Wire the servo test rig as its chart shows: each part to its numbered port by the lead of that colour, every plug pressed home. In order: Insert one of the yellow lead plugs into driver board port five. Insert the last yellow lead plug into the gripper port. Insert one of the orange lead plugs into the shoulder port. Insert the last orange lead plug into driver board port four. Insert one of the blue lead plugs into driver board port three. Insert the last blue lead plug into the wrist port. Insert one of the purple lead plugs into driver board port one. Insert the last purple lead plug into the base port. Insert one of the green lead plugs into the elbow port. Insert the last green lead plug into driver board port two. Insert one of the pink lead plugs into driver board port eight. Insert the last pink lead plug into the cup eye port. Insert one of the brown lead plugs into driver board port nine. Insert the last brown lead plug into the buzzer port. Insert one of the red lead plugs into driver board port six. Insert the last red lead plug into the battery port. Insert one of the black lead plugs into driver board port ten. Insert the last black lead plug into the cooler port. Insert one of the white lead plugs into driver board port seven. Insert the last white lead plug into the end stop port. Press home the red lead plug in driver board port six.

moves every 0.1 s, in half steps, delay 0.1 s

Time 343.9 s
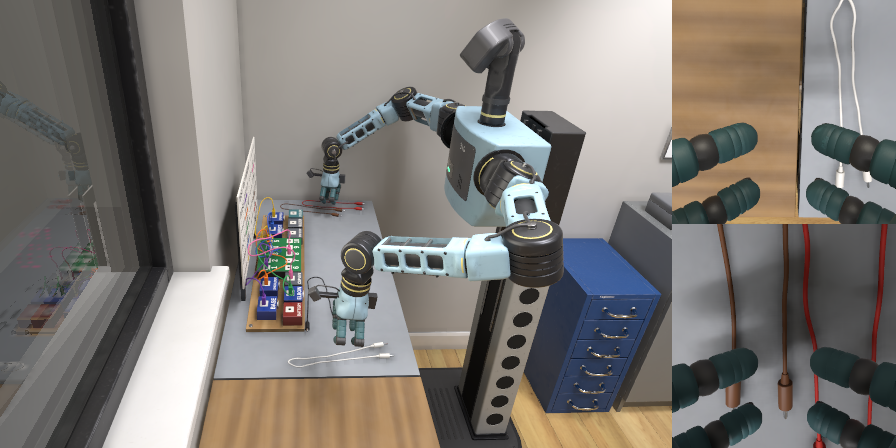C529 R503707664501600499521501598025t519480609i519521609m481521609r481479609e568611671 L513680449488599499494500600027t519522609i519479609m481478609r481521609e589606422

R499546502t500504498i500493497m500493497r500507497
R502538501t500500501i500500501m500500501r500499501
R502528501t500500501r500499501
R503520499
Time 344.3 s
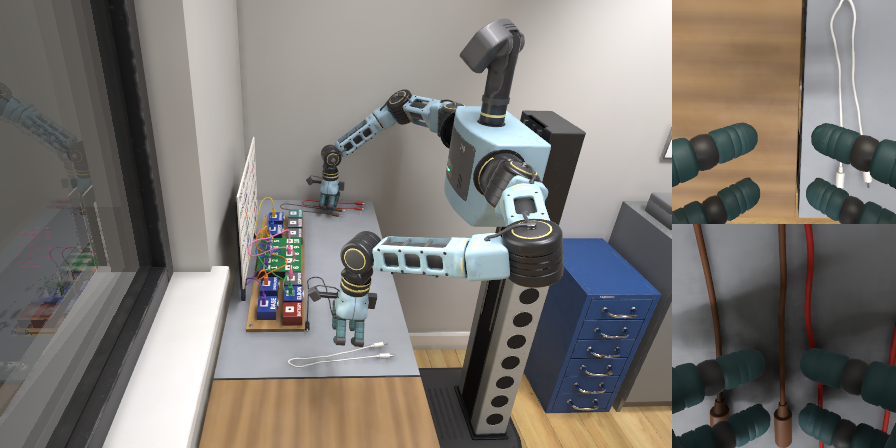C529 R503715664500600500521499598018t519482608i519516608m481516608r481484607e565614669 L513680449488599499494500600027t519522609i519479609m481478609r481521609e589606422

Ri500501501r500499501
R502508501
Ri500501502
hold
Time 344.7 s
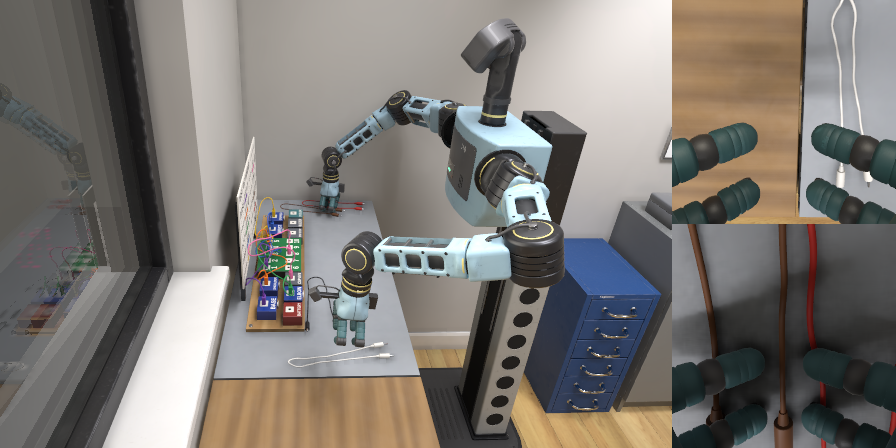C529 R503716664499600501521499598019t519483609i519517608m481518609r481482608e564614669 L513680449488599499494500600027t519522609i519479609m481478609r481521609e589606422

Rt500499501
Rt500504501i500497502m500496501r500504501
R502506501
Rt500505500i500496501m500495500
Rt500505500i500502501m500495500r500505500
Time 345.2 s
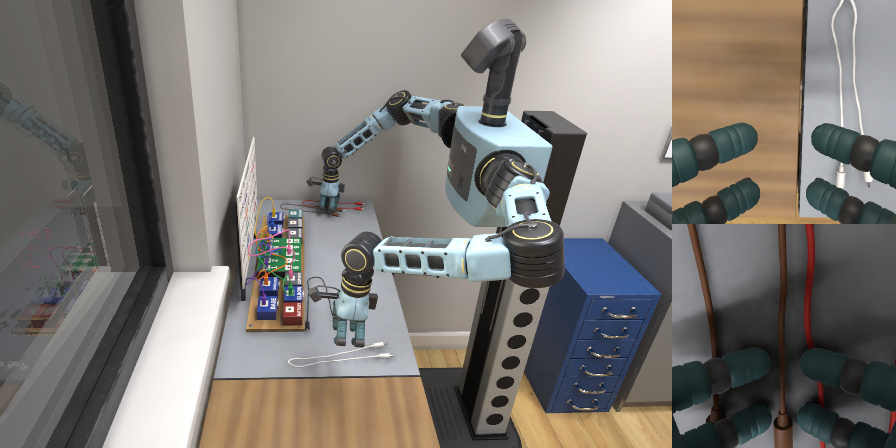C529 R503716664499600501521499598013t519486609i519515608m481515609r481485609e564614669 L513680449488599499494500600027t519522609i519479609m481478609r481521609e588606422

Rt500505500m500495500r500505500
Rt500505501m500496501
Rt500504501m500496501r500504501
R504504502t500505501m500500501r500502501
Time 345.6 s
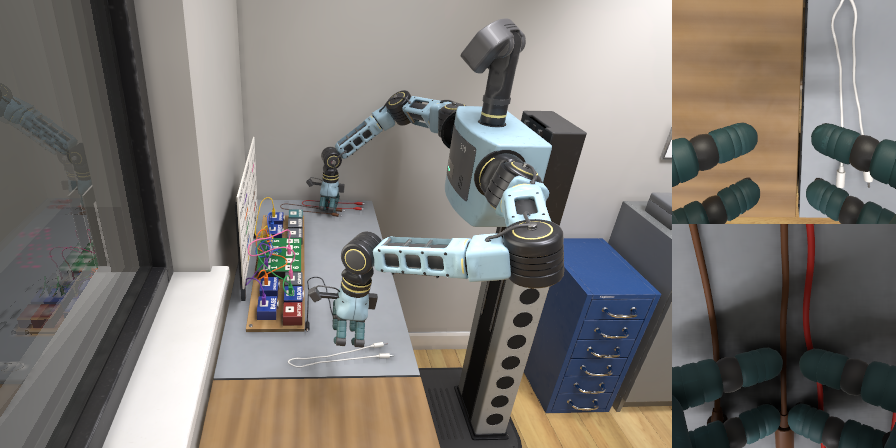C529 R503716664499600501521499598007t519493609i519516607m481509609r481491608e564614669 L513680448488599499494500600027t519522609i519479609m481478609r481521609e588606422

Rt500505500r500499500
Rt500505500
Rt500502498i500497500m500496498r500504498
R504506502t500505494i500489494m500488492r500512492
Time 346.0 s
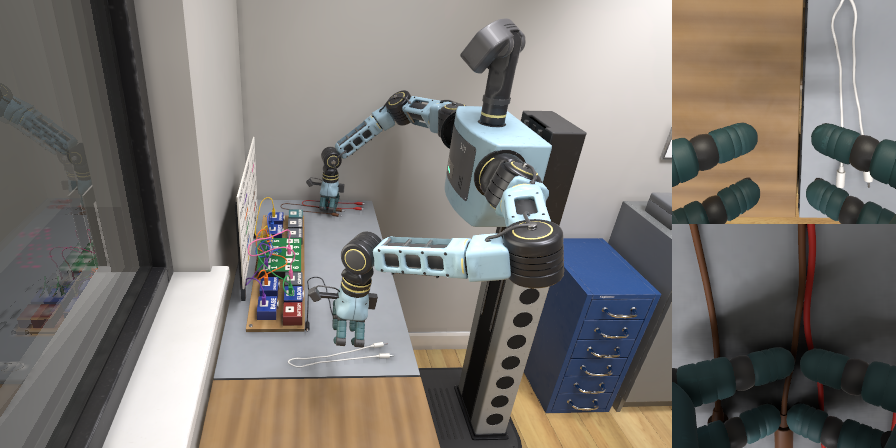C529 R503716664500600501521499598002t519498609i519516607m481509608r481490608e564614669 L513680449488599499494500600027t519522609i519479609m481478609r481521609e589606422

Rt500509490i500483488m500482485r500519485
Ri500484488m500482484r500519484
Rt500507495i500488492m500484487r500516487
R502504501r500515488
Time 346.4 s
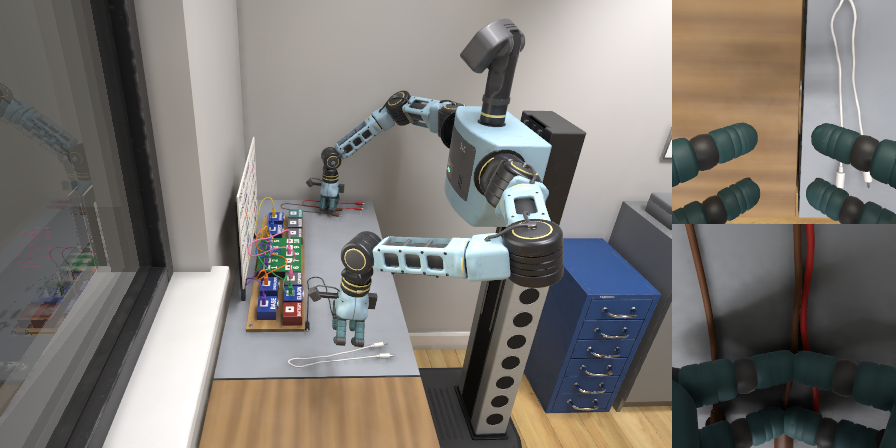C529 R503716664500600501521499598000t519500606i519510605m481506606r481494606e564614669 L513680449488599499494500600027t519522609i519479609m481478609r481521609e589606422

Rt500508494
Ri500487490m500484487r500516487
Rt500509492m500484486r500517486
Ri500486489m500483486
hold
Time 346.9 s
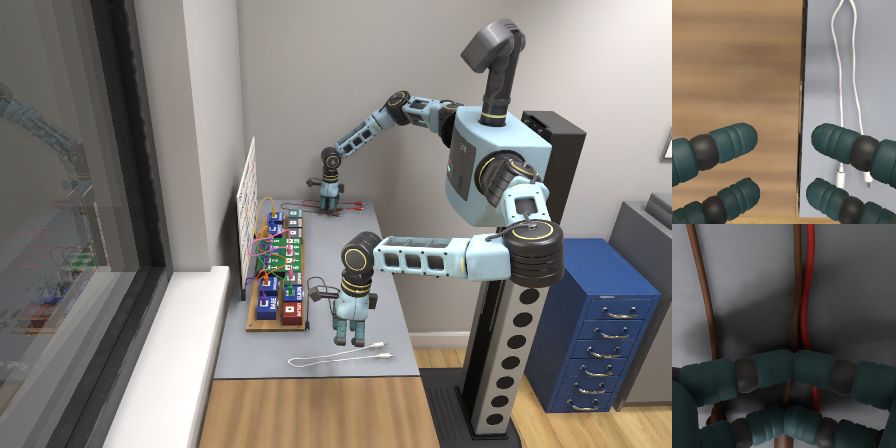C529 R503716664500600501521499598000t519500606i519510606m481506607r481494607e563614668 L513680449488599499494500600027t519522609i519479609m481478609r481521609e588606422

Rm500483485
R504502502r500517485
R505488498
R506466487497498501500
R505434462481492502500
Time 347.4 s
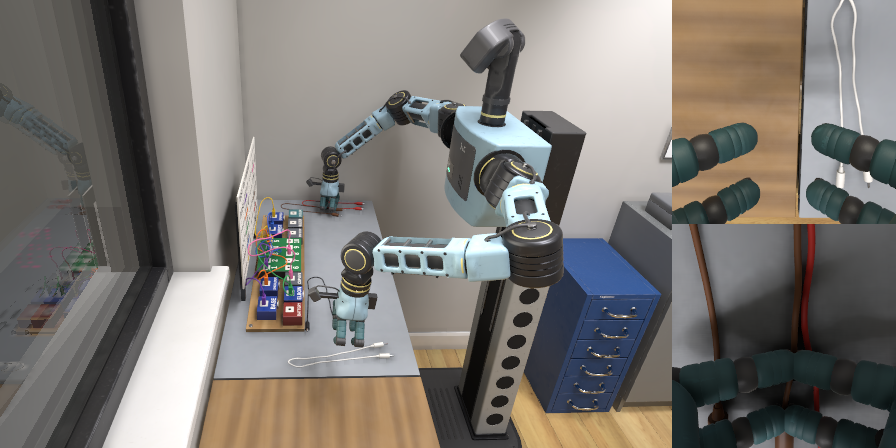C529 R503715664500600501521499598000t519500606i519510606m481506608r481495608e564614669 L513680449488599499494500600027t519522609i519479609m481478609r481521609e588606422

R500412431463484502500t500509493i500487490m500484485r500516485
R494408406450476502500t500510492i500486489m500482484r500517484
R487414389443470503500m500482483
R480424381445466504500i500485488r500518483
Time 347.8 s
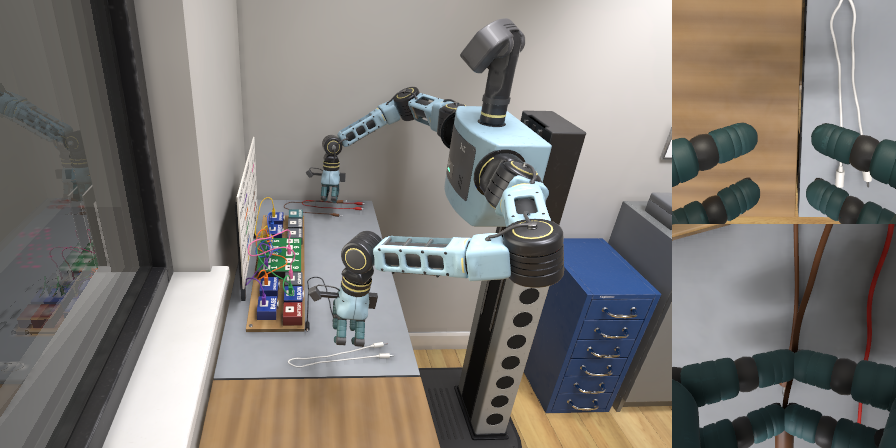C529 R503701651500598480510520597000t519500607i519510606m481506608r481494608e570611672 L513680449488599499494500600027t519522609i519479609m481478609r481521609e589606422

R474432379446464505500
R469438376451462510500t500510491
R465442374453464515500e457502479
R462444373456466527500e459502480
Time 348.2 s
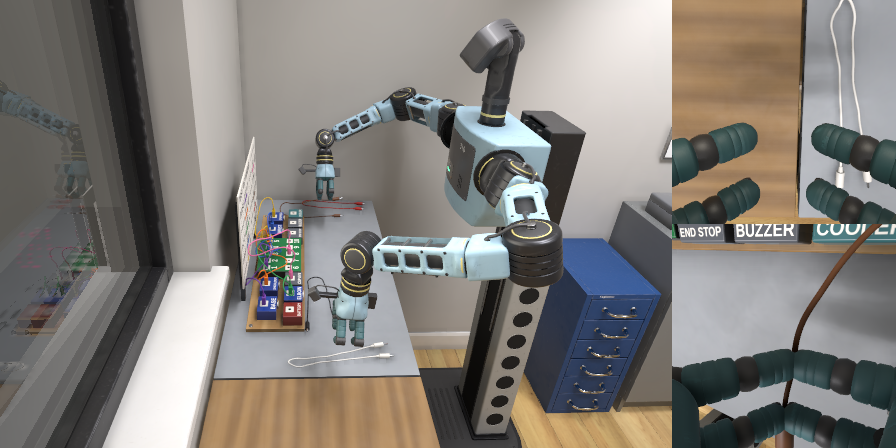C529 R498689629504587451488549586000t519500607i519510606m481506609r481495609e566611670 L513680449488599499494500600027t519522609i519479609m481478609r481521609e589606422

R458448375457472539500
R458456389464484551500
R460462405470496561500
R468470424477510566500
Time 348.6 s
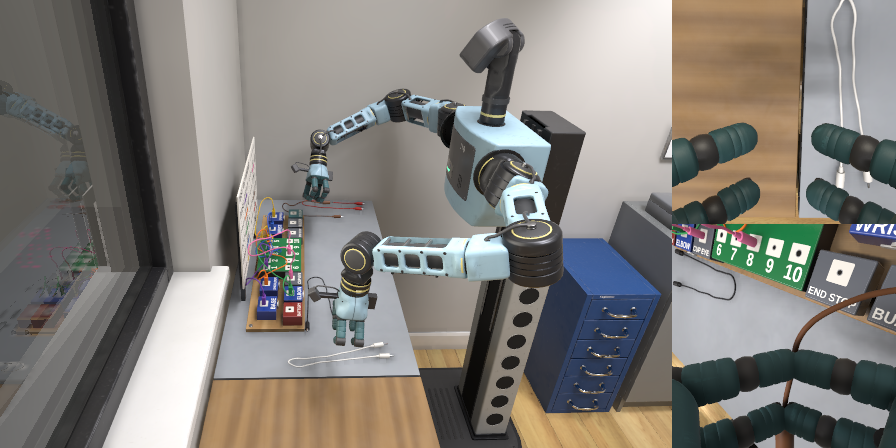C529 R489680606490572431459560569000t519500607i519510606m481506609r481495609e562612668 L513680449488599499494500600027t519522609i519479609m481478609r481521609e589606422

R473474440483520567500
R478480454487528563500
R481484462492532558500
R484488468495534556500
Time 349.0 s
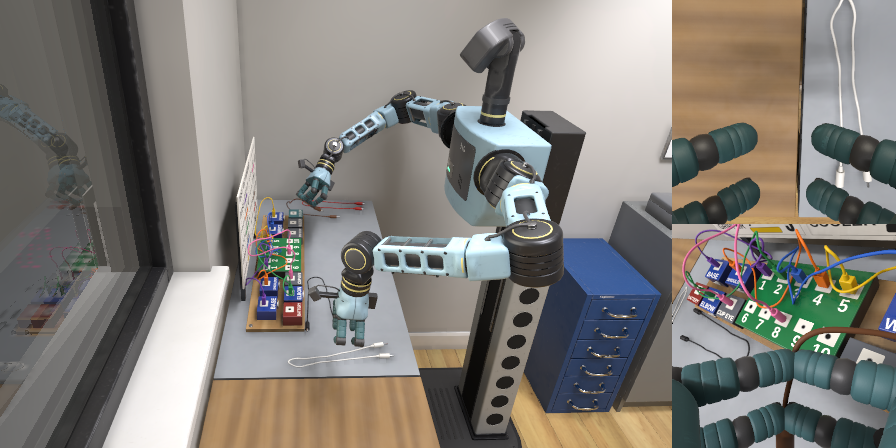C529 R484676597460558429448550570000t519500607i519510606m481506609r481495609e567614670 L513680449488599499494500600027t519522609i519479609m481478609r481521609e589606422

R489490472496534554500
R490490475498534550500
R491490478500536547500
R491492478502536546500m500481482
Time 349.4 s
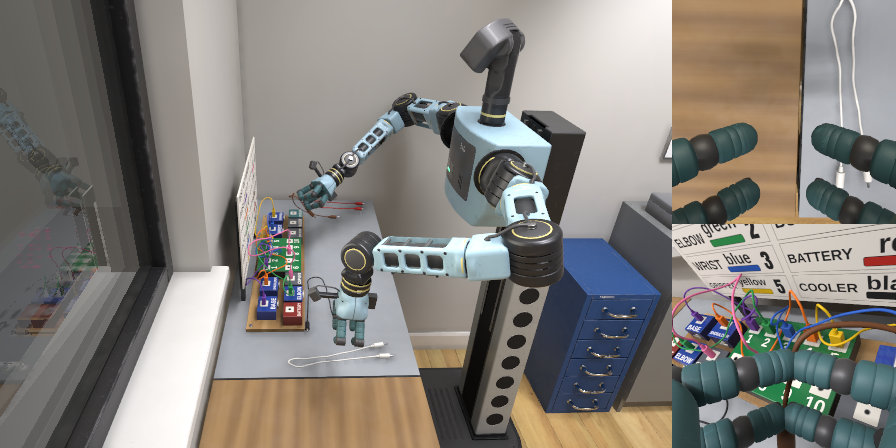C529 R481674592431539439450535579000t519500607i519510606m481506609r481495609e569616671 L513680449488599499494500600027t519522609i519479609m481478609r481521609e589606422

R492496476503538544500
R492500476506538543500
R491502473506540543500e450562456
R486506469509542545500r500519481
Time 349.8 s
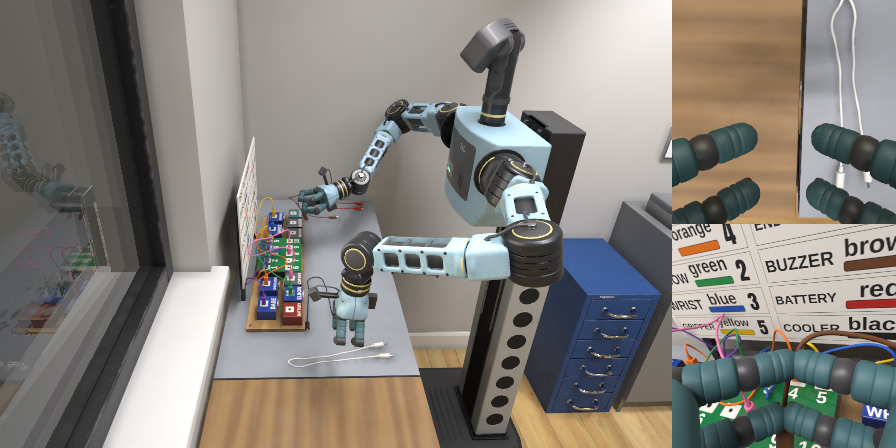C529 R478673589411519458462521590000t519501607i519510606m481506609r481494609e564622667 L513680449488599499494500600027t519522609i519479609m481478609r481521609e589606422

R482512464511544545500
R476526457517548544500
R472540453518546540500
R475554459514534527500
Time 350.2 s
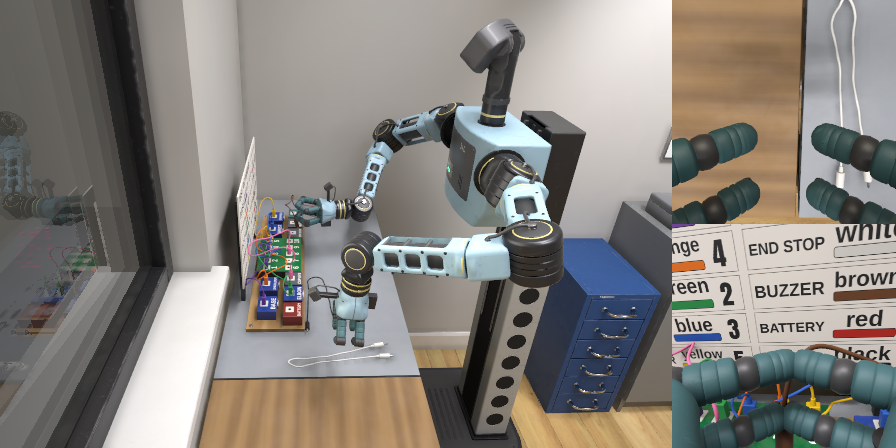C529 R473676583401496484483506598000t519501607i519510606m481505609r481494609e553635655 L513680449488599499494500600027t519522609i519479609m481478609r481521609e589606422

R481558471
R491542487t500510491
R497520496
hold
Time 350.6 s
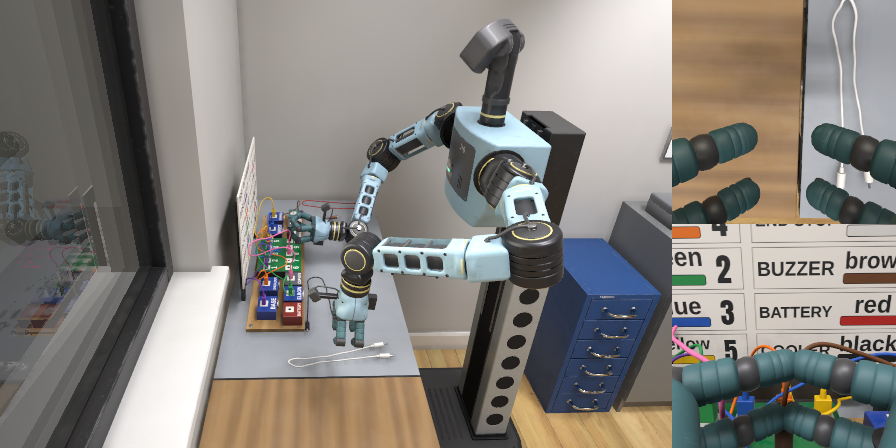C529 R470684578401488494494500600000t519501607i519510606m481505609r481494609e548647639 L513680448488599499494500600027t519522609i519479609m481478609r481521609e589606422

R501500503500500500500
hold
hold
hold
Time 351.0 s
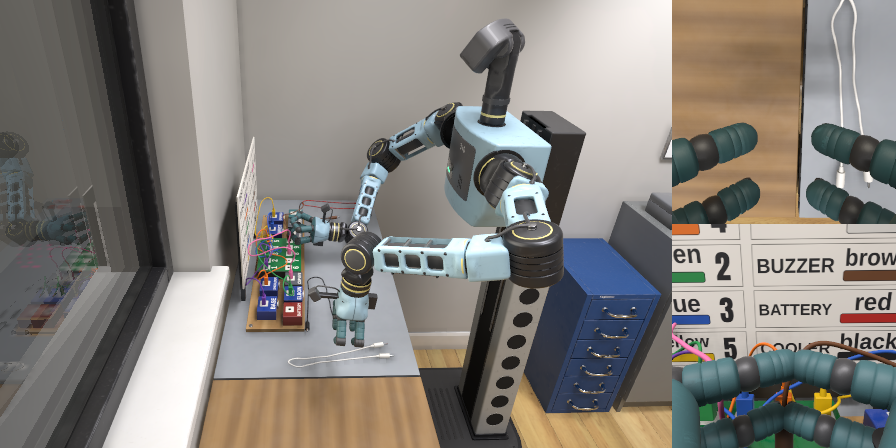C529 R470685578401488494494500600000t519501607i519510606m481505609r481494610e548647639 L513680448488599499494500600027t519522609i519479609m481478609r481521609e589606422

R502502501503500499500
R500508500
R500512500m500481481
R502514501
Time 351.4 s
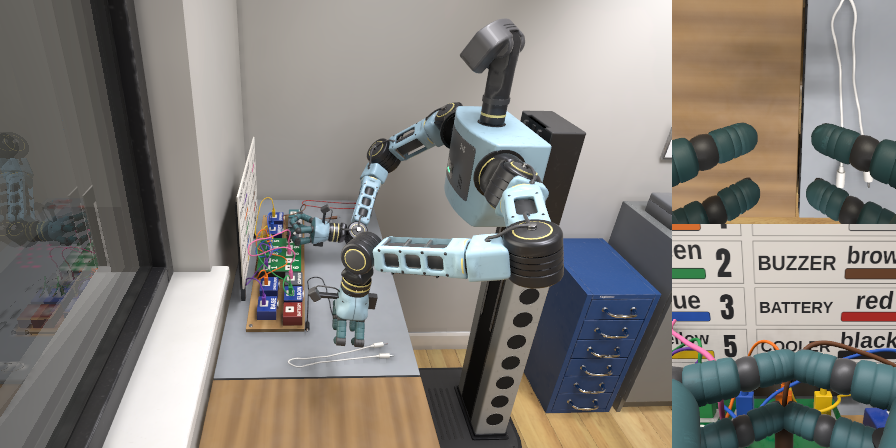C529 R470686578401488494494499600000t519501607i519510606m481505609r481494610e548647639 L513680449488599499494500600027t519522609i519479609m481478609r481521609e589606422

R504512502
R506512501
hold
hold
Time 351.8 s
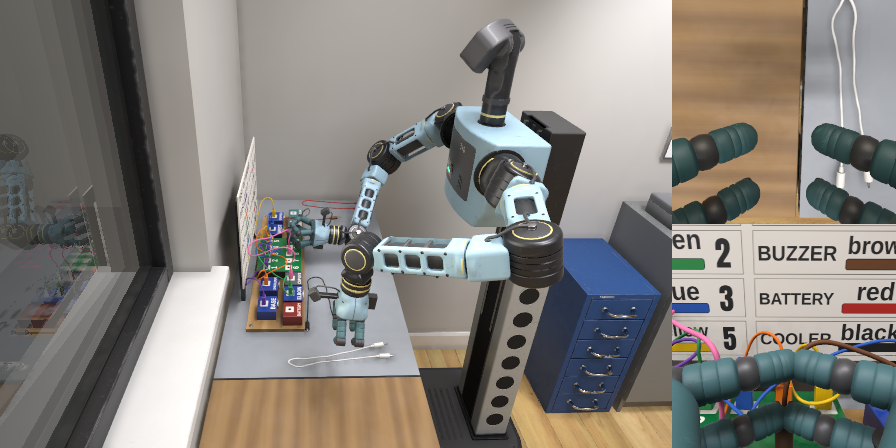C529 R470688578401488494494499600000t519501607i519510606m481506610r481494610e548648638 L513680448488599499494500600027t519522609i519479609m481478609r481521609e589606422

hold
hold
R504506502
R506510501
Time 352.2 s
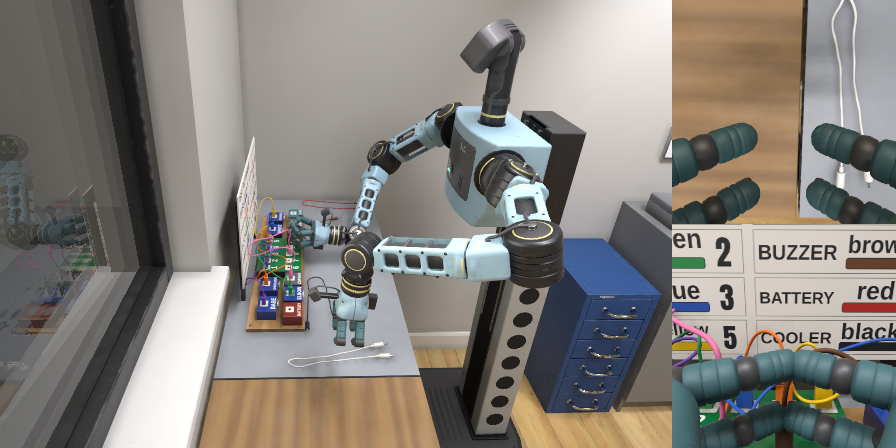C529 R470688578401488494494499600000t519501607i519510606m481506610r481494610e548649637 L513680448488599499494500600027t519522609i519479609m481478609r481521609e589606422

R508514502
R505516503
R505516503
R504518502m500481480
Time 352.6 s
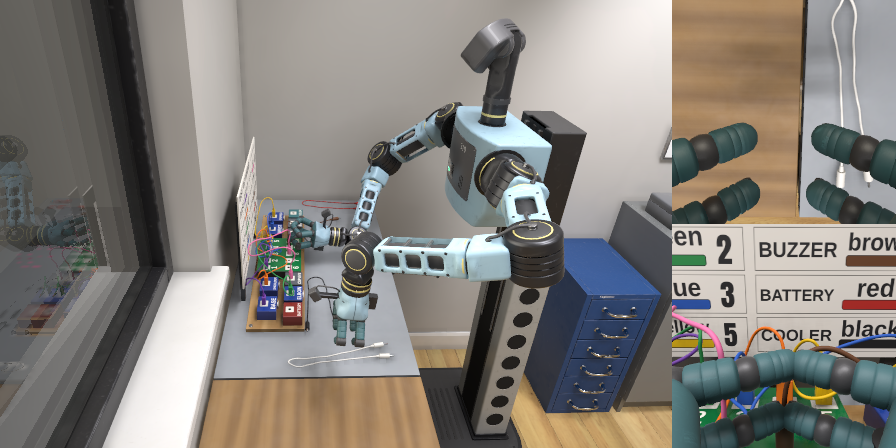C529 R470689578401487494494499600000t519501607i519510606m481506610r481494610e549649637 L513680448488599499494500600027t519522609i519479609m481478609r481521609e589606422

R504522502
R503524504
R503526504
R503530504
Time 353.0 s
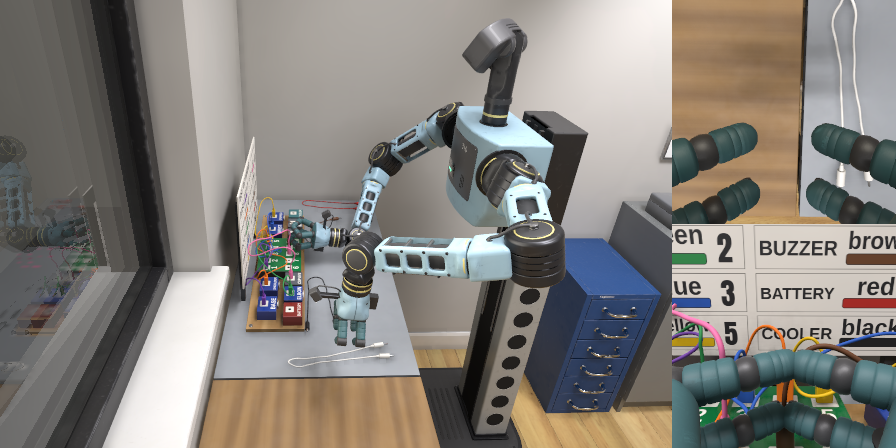C529 R470690578401487494494499600000t519501607i519510606m481506610r481494610e549650636 L513680448488599499494500600027t519522609i519479609m481478609r481521609e588606422

hold
hold
hold
hold
hold
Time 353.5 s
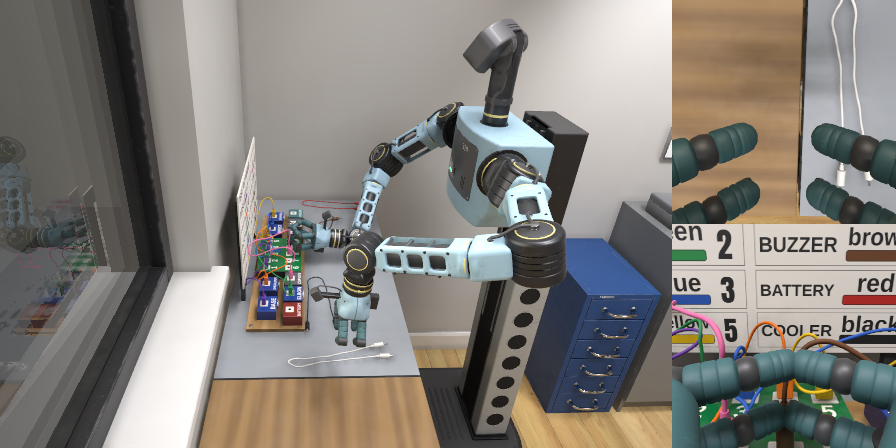C529 R471690578401487494494499600000t519501607i519510606m481506610r481494610e549650635 L514680448488599499494500600027t519522609i519479609m481478609r481521609e588606422

R501528503t500509492i500487489m500482481r500518481
R501530503t500505495i500491493m500485486r500515486
Rt500502497i500496496m500490490r500511490
R501528503t500499500i500501500m500494495r500506495
Rt500497501i500504501m500497497r500503497
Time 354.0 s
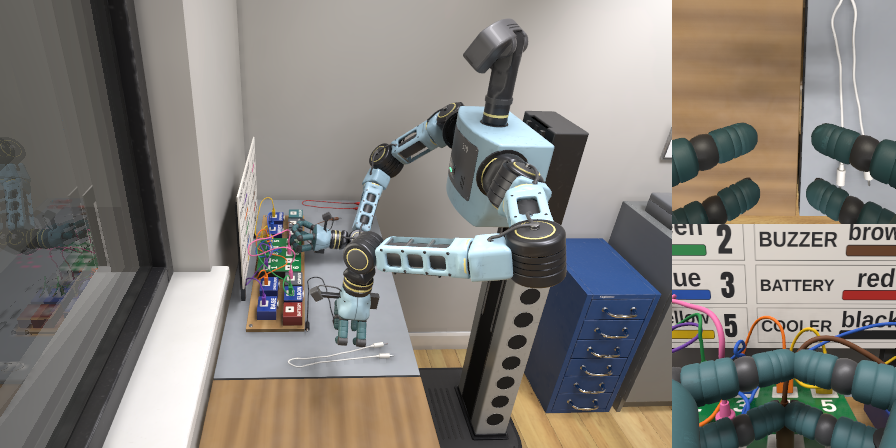C529 R471691578401487494494499600000t519500607i519511606m481507610r481494610e549651635 L514680449488599499494500600027t519522609i519479609m481478609r481521609e588606422

hold
hold
R498518504t500502499i500497499m500494495r500505495
R498512504t500497500i500499500m500498497r500500497
R500508504t500487501i500505501m500508498r500491498
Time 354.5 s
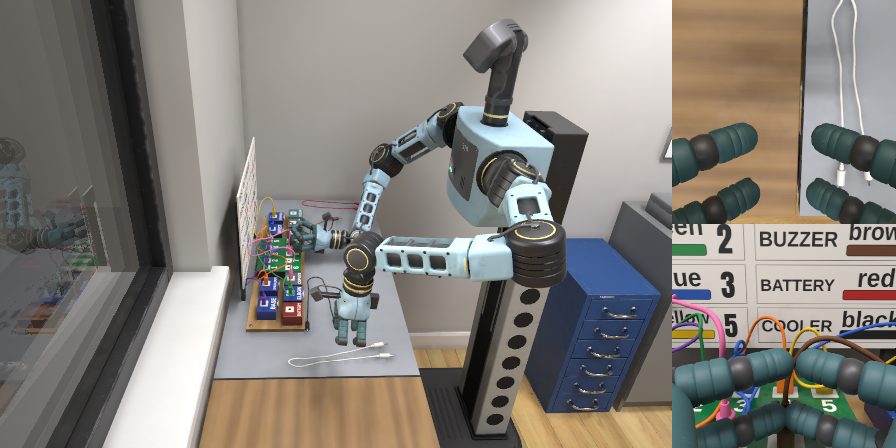C529 R471691578401487494494499600000t519498608i519514607m481507610r481494610e549651635 L514680448488599499494500600027t519522609i519479609m481478609r481521609e588606422

R503504504t500483501i500509502m500514499r500485499
R514502503t500484501i500509502m500515501r500484501
R530498501r500487502
R554490504i500502501r500495501
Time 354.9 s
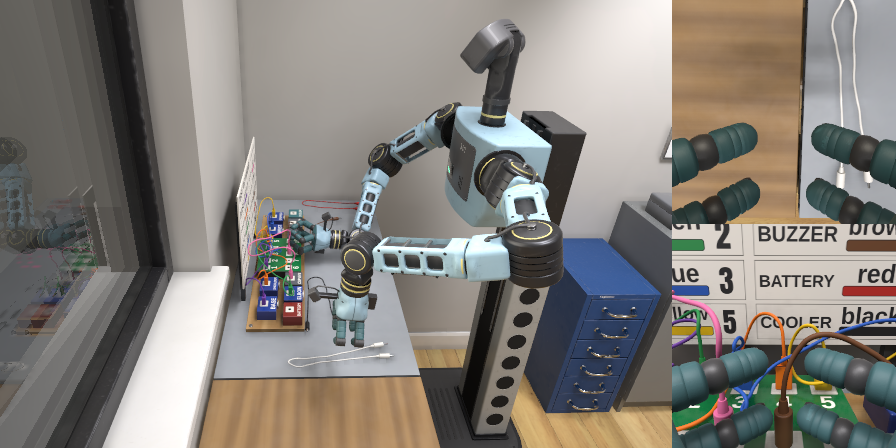C529 R471692578401489494494499600021t519482609i519520608m481517609r481483609e549650636 L512680449488599499494500600027t519522609i519479609m481478609r481521609e588606422

R575488505t500499500m500501500r500499500
R588484507r500501500e520498527
R592482507t500501500i500499500e520496527
R577474506
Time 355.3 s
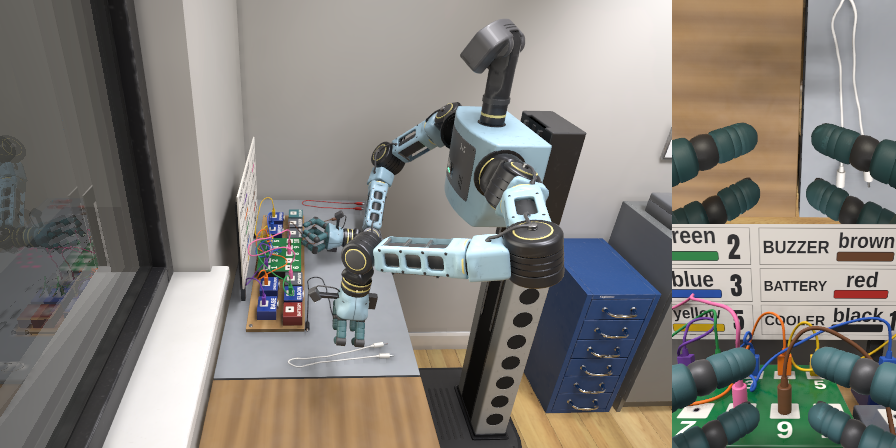C529 R483690578401489494494499600028t519478609i519522609m481522609r481478609e553650641 L513680448488599499494500600027t519522609i519479609m481478609r481521609e589606422

R558468504
R543464503
R536464504
R530470503
